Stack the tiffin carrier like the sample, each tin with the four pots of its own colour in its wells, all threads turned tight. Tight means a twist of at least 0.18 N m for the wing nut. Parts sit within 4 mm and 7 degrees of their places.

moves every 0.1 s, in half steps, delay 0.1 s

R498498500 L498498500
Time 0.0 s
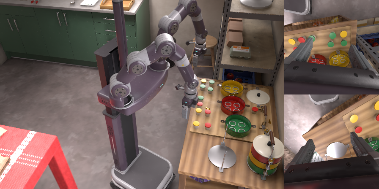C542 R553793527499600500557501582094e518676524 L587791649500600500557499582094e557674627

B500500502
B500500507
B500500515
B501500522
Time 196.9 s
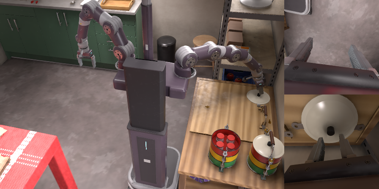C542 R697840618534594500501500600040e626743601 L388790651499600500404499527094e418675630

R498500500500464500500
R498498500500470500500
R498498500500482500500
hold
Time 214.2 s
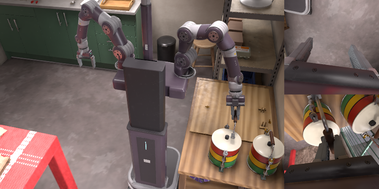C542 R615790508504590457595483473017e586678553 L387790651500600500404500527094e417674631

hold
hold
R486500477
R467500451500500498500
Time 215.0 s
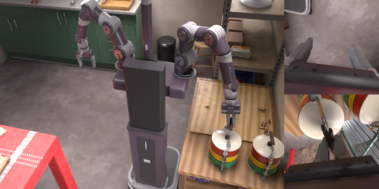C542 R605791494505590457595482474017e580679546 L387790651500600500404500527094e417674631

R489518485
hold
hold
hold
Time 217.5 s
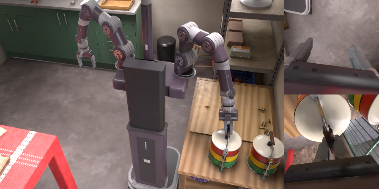C542 R603800491505590457595482474017e579687543 L387790651500600500404500527094e417674631

R500498500
hold
R502498500
hold
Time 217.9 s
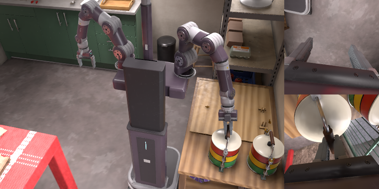C542 R603800491506590457595482474017e579688543 L387790651500600500404500527094e417674631

hold
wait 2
R500498502
hold
hold
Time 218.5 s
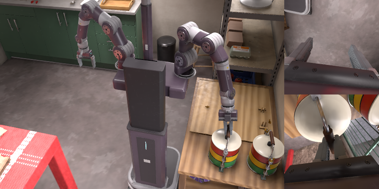C542 R603800491506590457595482474017e579688543 L387790651500600500404500527094e417674631

R500502502
R500504502
R500504502
R502504500
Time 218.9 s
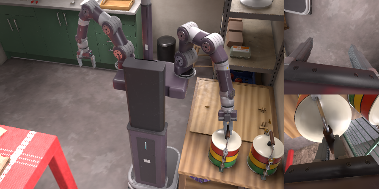C542 R603800491506590457595482474017e579688543 L387790651500600500404500527094e417674631

R502500502500500500500
R502498502
hold
hold
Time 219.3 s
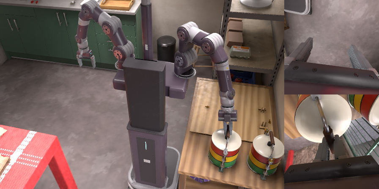C542 R603800491506590457595481474017e578688543 L387790651500600500404500527094e417674631

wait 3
R502500500
R504500500
hold
R502500504498500502500
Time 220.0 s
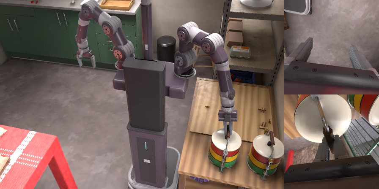C542 R603800491506590457595482474017e579688542 L387790651500600500404500527094e417674631

R500500504
R498500504
R496500502
R496500498
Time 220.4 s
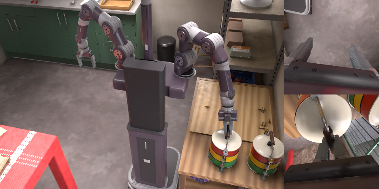C542 R603800491506590457595482474017e578688543 L387790651500600500404500527094e417674631

R500500496
R502500496
R504500498
R506500500
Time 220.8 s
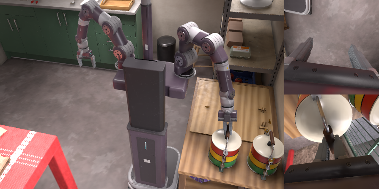C542 R603800491505590457595482474017e579688542 L387790651500600500404500527094e417674631

hold
R502500502
hold
hold
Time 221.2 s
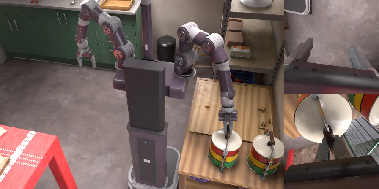C542 R603800491505590457595482474017e579688543 L387790651500600500404500527094e417674631

hold
hold
R500502500
hold
R502500502
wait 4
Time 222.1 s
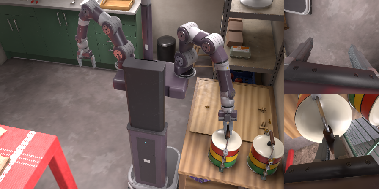C542 R603800491505590457595482474017e579688543 L387790651500600500404500527094e417674631

hold
R500500500500500500523
hold
hold
R502498500
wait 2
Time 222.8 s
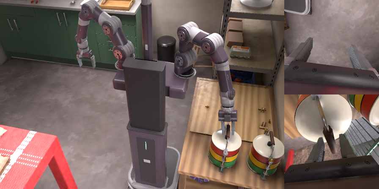C542 R603800491505590457595482474040e579688543 L387790651500600500404500527094e417674631

Re496506506 Le498500500
R502494502
R502466502
R502438502500498500500
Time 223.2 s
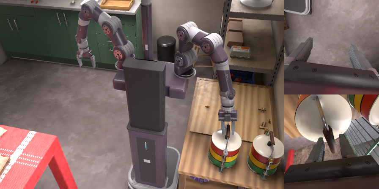C542 R603799491505590457595482474040e578688544 L387790651500600500404499527094e417674631

R505430510502482502500
R510440523504464504500
R516466531506448506500
R517496537508438507500
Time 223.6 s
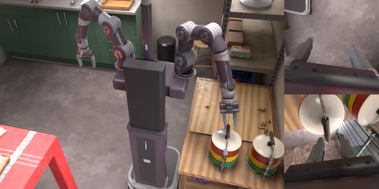C542 R605786494512591460598484492040e576676546 L387790651500600500404500527094e417674631

R519512542508434507500
R519518545507432509500
R514520551507432509500
R512518553505434508500
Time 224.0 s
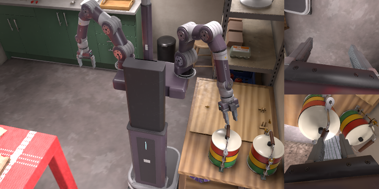C542 R608788503523594474591488540040e576673545 L387790651500600500404500527094e417674631

R510518555505434508500
R508518559505434508500
R505518563503434508500
R503518564501436508500
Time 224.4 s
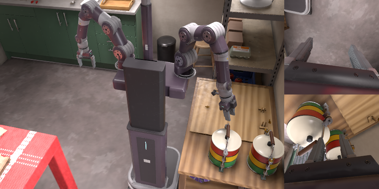C542 R610792515526596490561491579040e578673542 L387790651500600500404500527094e417674631

R499518568501436510500
R497518574499436510500e515508519 Le498500500
R494518578499436510500e514510525
R494516582497434510500
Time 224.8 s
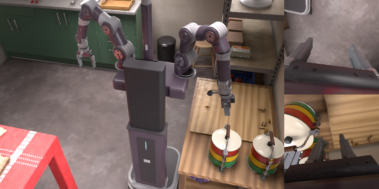C542 R610796531521598502517494598040e581674545 L387790650500600500404500527094e417674631

R492516586497434508500
R490518587497436508500
R487518591495434508500
R487518595494434506500
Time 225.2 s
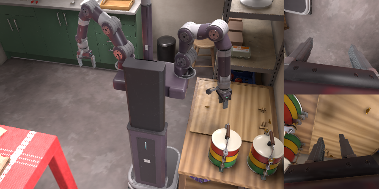C542 R608800549512599508468496595040e585676553 L387790651500600500404500527094e417674631

R485516601494434504500
R482516605494434504500
R480516607494436504500
R480518609494434504500
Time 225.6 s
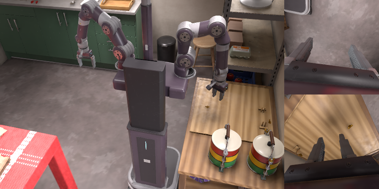C542 R603804574504600505422499563040e589678572 L387790651500600500404500527094e417674631

R482526609492434503500
R484538605494438504500
R488570581496454502500
R492602550498472500500
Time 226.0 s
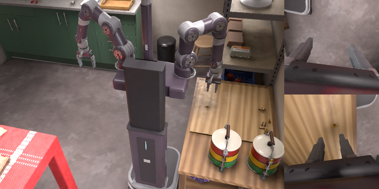C542 R600814594500600499403500523040e593688592 L387790651500600500404500527094e417674631

R498616524502488500500
R502612506
R502578498
R504540498500502498500
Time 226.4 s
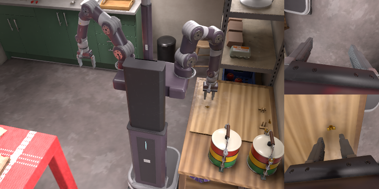C542 R599837597499600500402499517040e593710594 L387790651500600500404500527094e417674631

R504522500
R502520500
R502520500
R502518498
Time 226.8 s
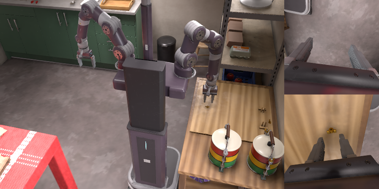C542 R599842598499600499402500518040e593715595 L387791651500600500404500527094e417674631

R502510498
hold
hold
hold
R500500500
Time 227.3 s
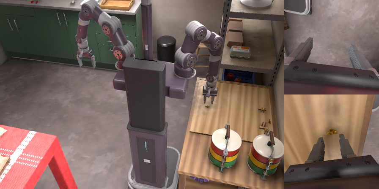C542 R600843597499600499402500518040e593716595 L387790651500600500404500527094e417674631

R500504500500500500500
R500512500
R500520500
R498522500500498500500
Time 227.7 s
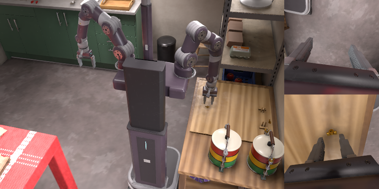C542 R600845598499600498402499518040e594719595 L387790651500600500404500527094e417674631

R498526500
R500530500
R500526498
hold
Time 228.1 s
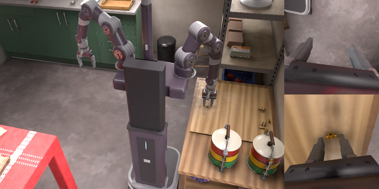C542 R599851598498600498401499517040e594723596 L387790651500600500404500527094e417674631

hold
hold
hold
R500502500500500500500
R502506498
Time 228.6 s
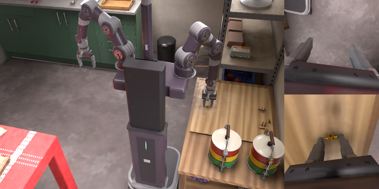C542 R599852598499600498401499517040e594725596 L387790651500600500404500527094e417674631

R502508498
R502510498
R500510500
R500500500
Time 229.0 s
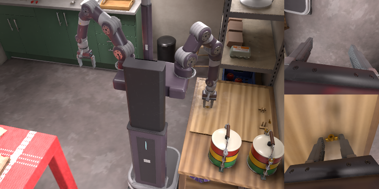C542 R600853598499600498401499517039e594726596 L387790651500600500404500527094e417674631

hold
hold
hold
hold
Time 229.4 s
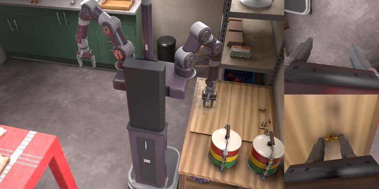C542 R600853598499600498401499517040e594726596 L387790651500600500404500527094e417674631

hold
R500498498
hold
hold
R500498500
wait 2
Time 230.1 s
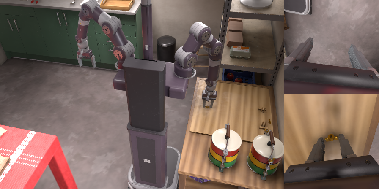C542 R599852598499600498401499517040e594726596 L387790651500600500404500527094e417674631

R502500500500500502460
hold
hold
R500500498
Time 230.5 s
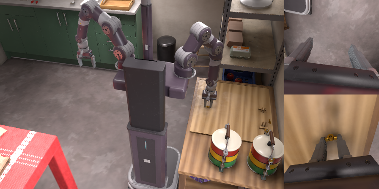C542 R600852598498600498401498517029e595726596 L387790651500600500404500527094e417674631

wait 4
R500500498
hold
hold
R500488498
R500476498
R500462500
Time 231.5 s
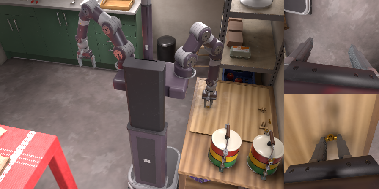C542 R600851597498600498401498517029e595723596 L387790651500600500404500527094e417674631

R504456500502498500500
R518468503512484503500
R534486506526470506500e519494455
R542494507532464506500e530506450 Le500502498
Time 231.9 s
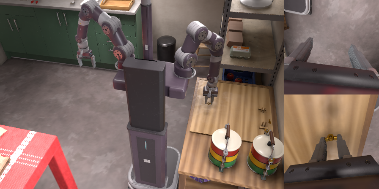C542 R602844598496600504400496509029e597717591 L387791651500600500404500527094e417674631

R545496509534464504500e542510453
R544494507534464504500e551512458 Le500500500
R542496507534462504500
R541500509534462504500
